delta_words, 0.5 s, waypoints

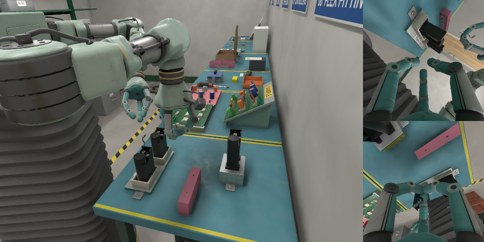R -30 303 503, 0 100 0, -98 0 -22, 0, tips 0 -8 133, 6 3 133, -7 4 133. L -161 316 665, 11 55 -83, 86 -47 -19, 20, tips 0 18 146, 15 -9 147, -15 -9 146. Camera 438, -3 46 89, 100 5 0

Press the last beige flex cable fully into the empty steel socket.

R left 58 down 6 away 78 tipaway 0t500502499i497499498m503498498 L right 0 tipaway 0 open 1t500499500i500500500m500500500
